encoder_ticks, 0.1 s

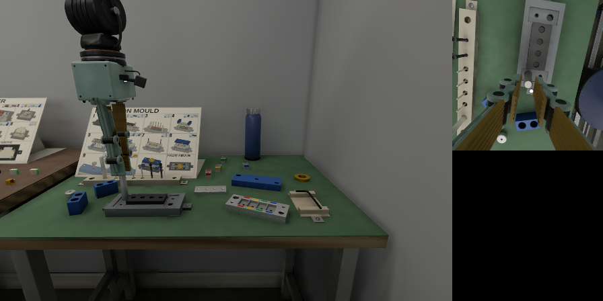R joints 21 40 121 -1 19 71, 633 -231 899, 0 0 -100, -100 2 0, 22. Torso joints 166. Base. Camera 97 -494 1089, 96 -1 -28, -1 -100 -1
2285,2498,3429,2041,2262,2851,22,166,0,0,2048

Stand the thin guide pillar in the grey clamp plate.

2271,2463,3410,2042,2319,2865,22,167,0,0,2048
